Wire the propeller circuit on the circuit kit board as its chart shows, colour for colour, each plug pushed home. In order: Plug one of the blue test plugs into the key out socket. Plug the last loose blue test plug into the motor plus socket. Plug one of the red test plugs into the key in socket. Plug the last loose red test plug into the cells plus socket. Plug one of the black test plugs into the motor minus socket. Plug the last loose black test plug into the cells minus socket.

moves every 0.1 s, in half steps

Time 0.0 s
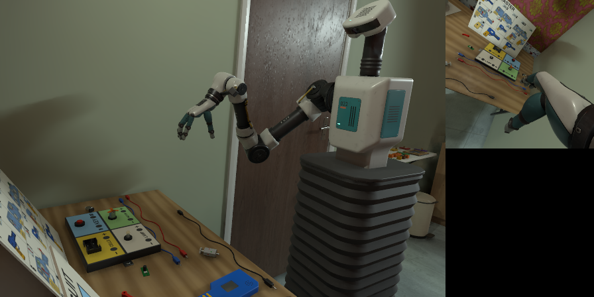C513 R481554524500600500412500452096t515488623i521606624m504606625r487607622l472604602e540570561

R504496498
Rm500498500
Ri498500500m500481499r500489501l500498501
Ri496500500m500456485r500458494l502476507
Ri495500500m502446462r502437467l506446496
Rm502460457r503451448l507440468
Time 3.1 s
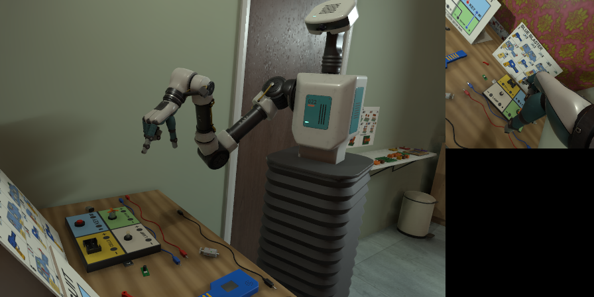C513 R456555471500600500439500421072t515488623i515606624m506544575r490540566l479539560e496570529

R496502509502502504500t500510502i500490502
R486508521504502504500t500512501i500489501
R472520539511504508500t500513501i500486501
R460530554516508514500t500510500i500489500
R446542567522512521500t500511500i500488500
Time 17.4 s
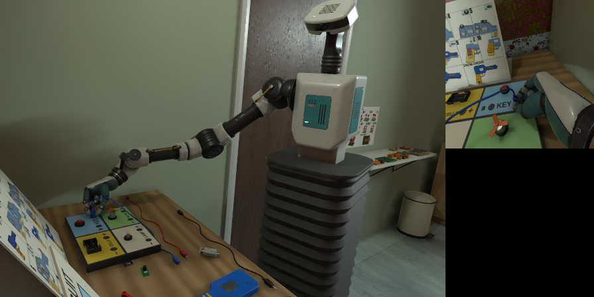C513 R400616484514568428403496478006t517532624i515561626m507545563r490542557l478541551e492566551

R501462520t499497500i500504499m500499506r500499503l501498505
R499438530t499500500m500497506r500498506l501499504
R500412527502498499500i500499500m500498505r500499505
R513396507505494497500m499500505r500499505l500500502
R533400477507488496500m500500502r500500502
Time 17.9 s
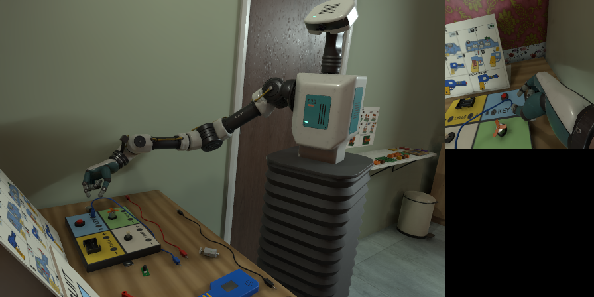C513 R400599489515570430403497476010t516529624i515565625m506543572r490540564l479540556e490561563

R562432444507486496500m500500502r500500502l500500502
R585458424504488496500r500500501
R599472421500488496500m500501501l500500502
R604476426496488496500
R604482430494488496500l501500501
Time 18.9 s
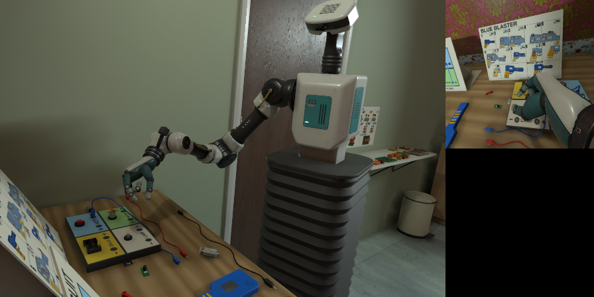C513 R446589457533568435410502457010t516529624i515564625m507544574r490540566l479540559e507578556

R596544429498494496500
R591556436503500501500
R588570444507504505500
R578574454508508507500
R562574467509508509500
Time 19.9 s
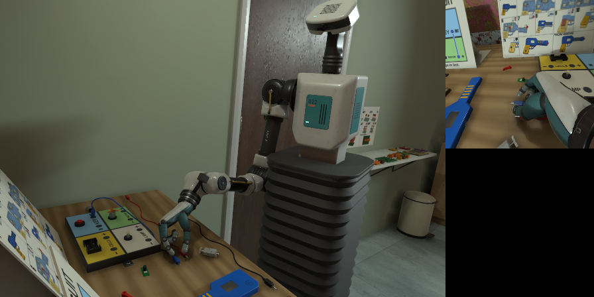C513 R476618437529573438409500458010t516529624i515564625m507544574r490540566l479540559e544593531

hold
hold
R500500500
R497504499
R495508498
R495508498
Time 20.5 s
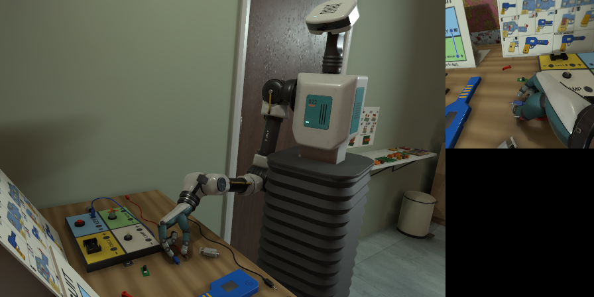C513 R476618437529573438409500458010t516529624i515564625m507544574r490540566l479540559e544593531

R497508499501500502500
R501508497
R502508499
R502508499
R503508501
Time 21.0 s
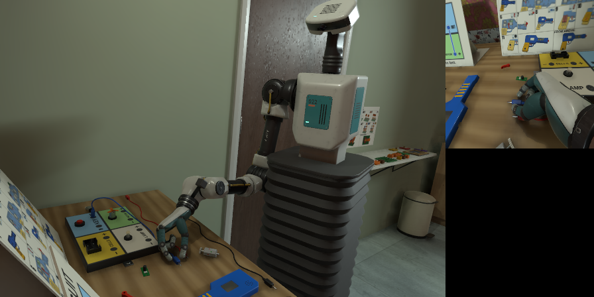C513 R475621437528573438409500458010t516529624i515564625m507544574r490540566l479540559e543593531

R503506501
R503506501
R502496499
hold
hold
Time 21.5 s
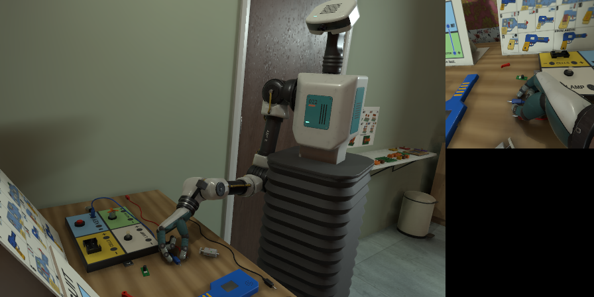C513 R475622437528574438409500458010t516529624i515564625m507544574r490540566l479540559e544593531

hold
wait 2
R503498501t499505500i500496500
hold
R501500502t500505500i501496500
Rt500504500i500496500
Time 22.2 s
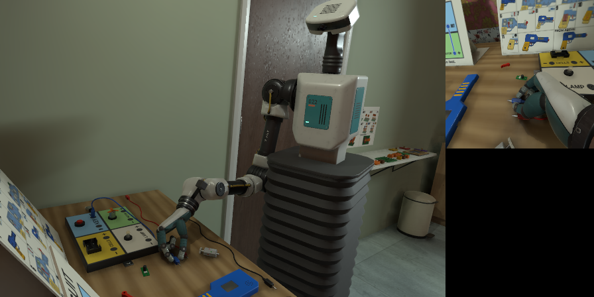C513 R475622437528573438409500458003t515534624i516560625m507544574r490540566l479540559e544593531

Rt500504500i500496500
Rt500500499i500499500
Rt501505498i501495498r500500499
Rt501511496i502490496m500500497r500500497l500500497
Rt501515495i502487495
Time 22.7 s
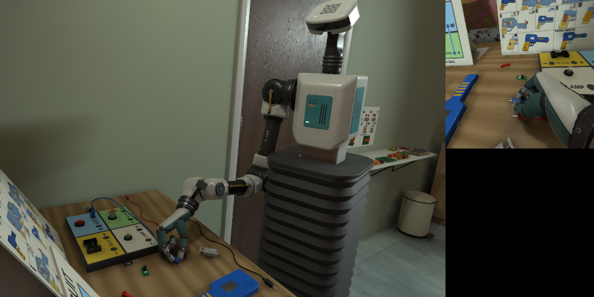C513 R475623437528574438409500458001t515535624i516558625m507544573r490540565l479540559e543593531

Rm500500497r500500497
Rt501513496m500500497r500500497l501501498
R503496501502502499500t501507498i501494498m500500499r500500499l500500499
R502496499504502500500t501500500i501500500m500500501r500500501l500500501
R503494496508502503500t500498500i500502500m500500502r500500502
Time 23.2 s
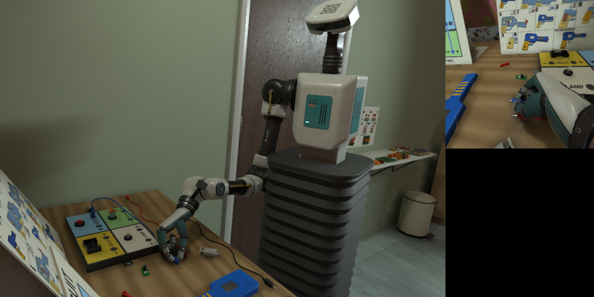C513 R475623437528575440409500459001t515535624i516559625m507544570r490540562l478540556e544593531

R503492496509502504500t500497500i500503500
R504494496508500503500i499502500
R503500496
Rt500498500i499501500m500500501r500500501l500500501
R502502499i500502500m500500502r500500502
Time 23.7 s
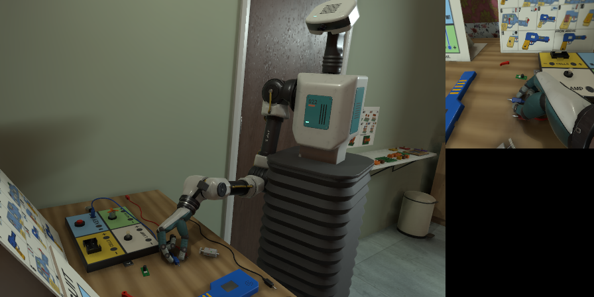C513 R475623437526578444409501459005t515532624i515561625m507544572r490540564l478540557e545593528

Rt500498500i500502500l500500501
R502500499l501500501
R502496499
Rt500498501
Rl500499501
Rm499499501
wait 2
R503498501t500506500i500497501
hold
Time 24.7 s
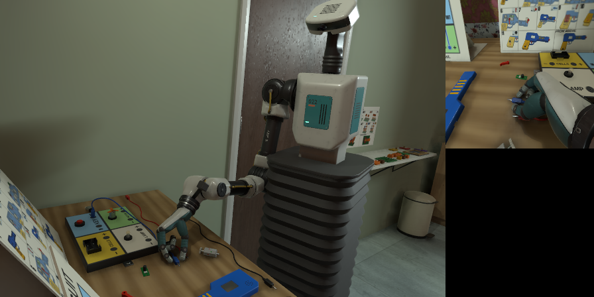C513 R475623436526578443409501459007t515530625i516563625m506543575r490540566l478539559e545593528

R503500501t499506500i500495500
R502500499t499506500i500493500
Rt499504500
Rt500506498i501494498m500500499
Rt500512495i502489495m501500497r500501498l501501498
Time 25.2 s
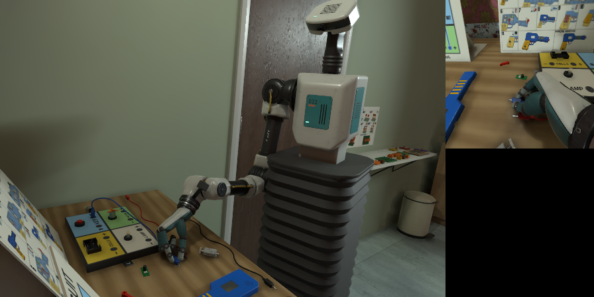C513 R475623437526578443409501459001t516535626i515559627m506543574r490540566l478539559e545593528

Rt501516493i503485493r500500497
Rm500500497r500500497l501500497
Rt500516495m500500497r500500497l500500498
Rt500511497i502490497m500500497r500500497l500500498
Rt500513496i502488496m500500497r500500497l500500498
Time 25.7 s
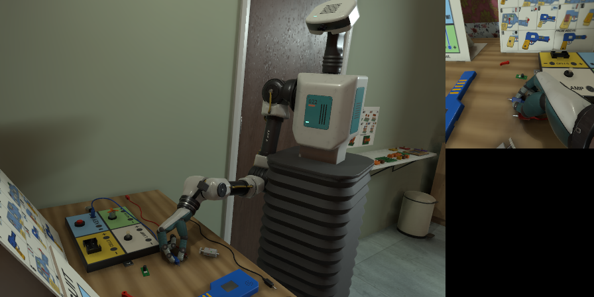C513 R475623437526578443409501459000t516536624i517558626m507543569r490540561l479540556e545593528

Rt500514495i501486495m500500497r500500497l501501498
R502496499t500516495i501485495m500500497r500501497l501501498
R502484499m500500497l500501498
R502468499t500513496i502487496m500500497r500501498l500500498
R500438500501498502500t501508498i502491497l500501498
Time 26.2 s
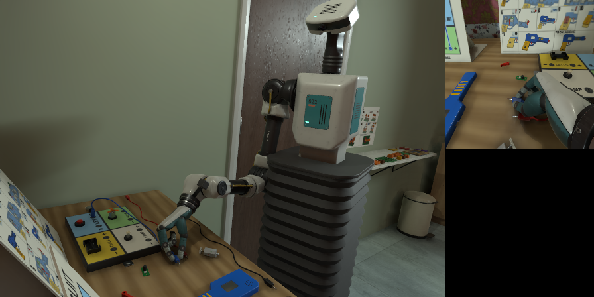C513 R475622437526578444409501459000t515537624i516558626m507544565r490541558l479541553e545593528

R498410501500496504500t501507498i502492497m500501499r500502499l500501499
R496388504500490509500t501508498
R493376508501486511500i501492497l500500501
R489370510503482514500t501510497i501490497
R484368513504480516500t501512496i501489496l501500500
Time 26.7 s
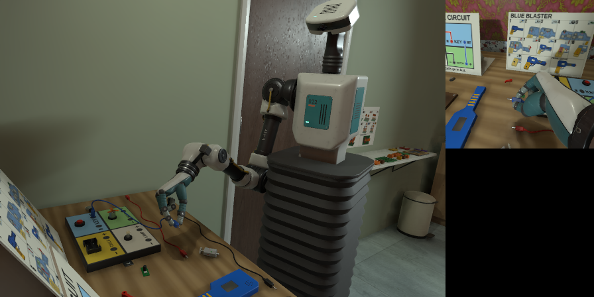C513 R474596438525580446412495453001t516536625i516558626m507545564r490542557l478542552e537591525

R481370516505482518500t501513496i501487496m500500499l500500499
R477370521508484521500t501514495i502486495r499501499
R471374528512488523500t502515494i503484494
R463380534513492527500
R455388545515496530500t501511496i502489496
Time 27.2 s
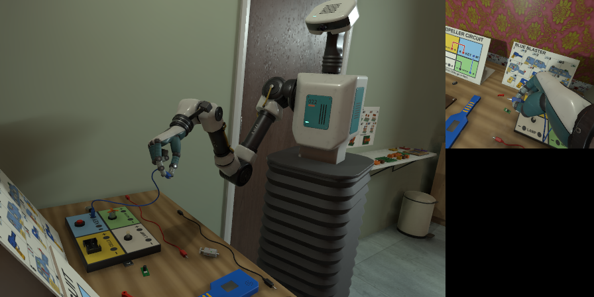C513 R465561445514588455422482440000t516536624i516558626m507545563r490543556l478542551e516582520

R448398553517500534500t500507498i500493498
R439412562520502535500m500500501r500499501l501500501
R431424568522502534500i501493498
R423440574525502532500m500500502
R420452576528500529500
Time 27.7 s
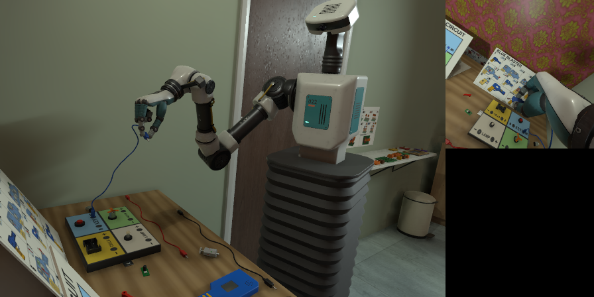C513 R446541461486595472429470436001t516536624i516558626m507545564r490542557l478542552e495569526

R416466578530500525500t501509497i502491497
R415478581531502522500t501511497i502489496m500500499
R413492582533502521500t501512496i502488496r500501499
R413504582534502519500t501514496i501487496l500500499
R413516582535502516500t502515495i502486495m500500499
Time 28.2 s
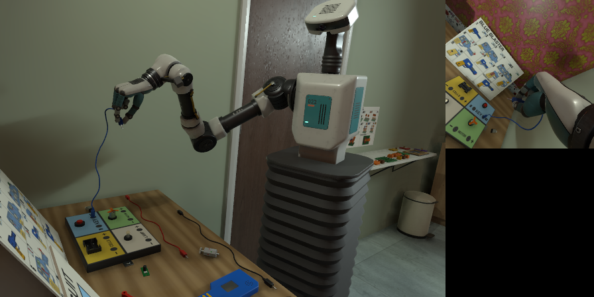C513 R422537483467594499434476429000t516536624i516558626m507545564r490543557l478542552e484557543

R414526579533502517500t502515495i503485494
R418540577530504516500i503484494
R425554574529504517500t501515495
R436574568528502515500
R450590556526500516500
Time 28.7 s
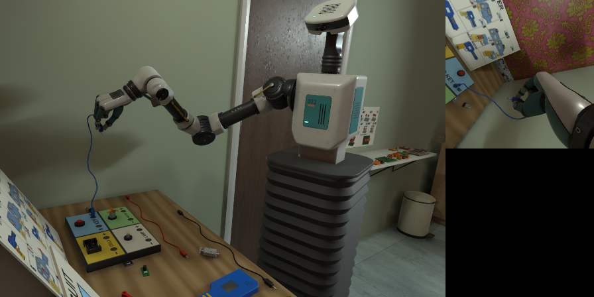C513 R400549503455586525435487425000t516536624i516558626m507545563r490543556l478542551e484554556

R471608541522496516500
R492618524518490518500
R516626510513484518500
R534622496512478519500t501511496i501489496r500500499
R563604479511472517500t500507498i500493498
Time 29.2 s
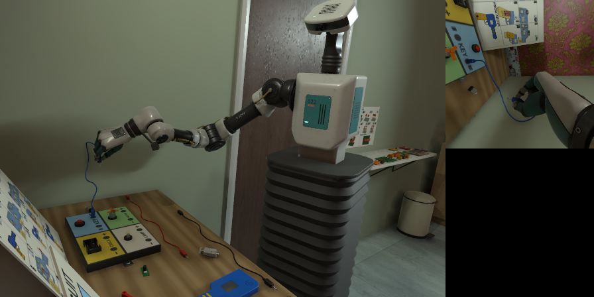C513 R397577509441575532443490418000t516536624i516558626m507545563r490543556l478542551e495564568

R585582464508468516500m500500501r500500501l501500501
R599566452507466514500t501508498
R596560451506466513500t501509497i502490497
R577564461506472508500t501508498i501492497
R550570475504482504500t501509498i502490497
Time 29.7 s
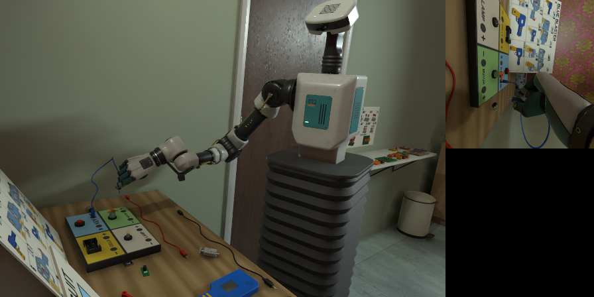C513 R420599499424563517472491405000t516536625i516558626m507545564r490543557l479542552e514576574

R522562487501490502500t500507498i501492498
R508544494
R503522496r500499500
Ri501492497m500500501
hold
